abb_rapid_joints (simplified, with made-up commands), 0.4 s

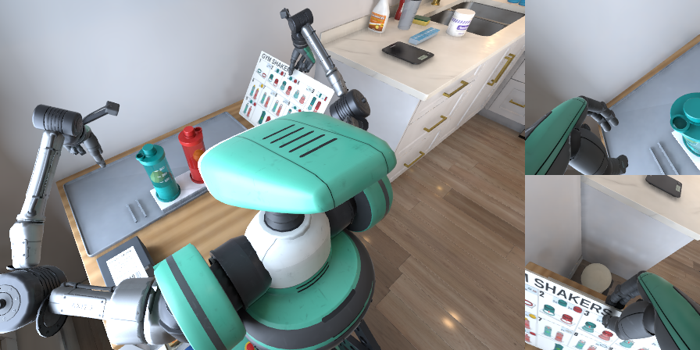R joints 102 51 -48 58 45 -112 88, 612 -508 253, 25 32 -92, -4 -94 -34, 2, tips 15 40 125, 24 56 126, 6 57 125, -10 40 66, -21 39 59. L joints 103 54 -59 100 70 -93 39, 582 241 269, 0 0 -100, -100 0 0, 44, tips 15 -17 124, 24 -77 125, 6 -76 125, -10 -40 66, -22 -39 60. Torso joints 167. Base. Camera -116 193 786, 53 -39 -75, -61 -79 -2
T_ROB_R: MoveAbsJ [101.9,51.4,-47.8,57.9,45.1,-111.5,88.4], v10, fine, tool0;
T_ROB_R: g_MoveTo 1.5;
T_ROB_R: Set_thumb [15.5,39.6,124.7];
T_ROB_R: Set_index [23.8,55.7,125.8];
T_ROB_R: Set_middle [6.3,56.6,125.4];
T_ROB_R: Set_ring [-9.7,40.3,65.8];
T_ROB_R: Set_little [-21.4,39.5,59.3];
T_ROB_L: MoveAbsJ [103.4,54.2,-59.0,99.7,69.9,-93.2,39.5], v10, fine, tool0;
T_ROB_L: g_MoveTo 44.3;
T_ROB_L: Set_thumb [14.6,-16.9,124.1];
T_ROB_L: Set_index [23.9,-76.6,125.2];
T_ROB_L: Set_middle [5.9,-75.9,125.0];
T_ROB_L: Set_ring [-9.9,-40.0,66.1];
T_ROB_L: Set_little [-21.6,-38.8,59.6];
Set_torso [167.5];
Set_base [0.0,0.0,0.0];

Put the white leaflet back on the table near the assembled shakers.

T_ROB_R: MoveAbsJ [102.1,50.8,-48.6,62.8,43.3,-113.9,91.0], v60, fine, tool0;
T_ROB_R: g_MoveTo 0.5;
T_ROB_R: Set_thumb [17.0,59.7,116.1];
T_ROB_R: Set_index [21.5,46.0,121.6];
T_ROB_R: Set_middle [5.4,46.6,120.7];
T_ROB_R: Set_ring [-9.7,40.2,62.8];
T_ROB_R: Set_little [-20.9,39.5,56.2];
T_ROB_L: MoveAbsJ [103.3,54.3,-58.9,99.8,70.0,-93.2,39.4], v10, fine, tool0;
T_ROB_L: g_MoveTo 44.4;
T_ROB_L: Set_thumb [14.7,-17.4,124.1];
T_ROB_L: Set_index [23.9,-76.3,125.2];
T_ROB_L: Set_middle [5.9,-76.5,124.9];
T_ROB_L: Set_ring [-10.0,-39.9,65.8];
T_ROB_L: Set_little [-21.4,-38.8,59.6];
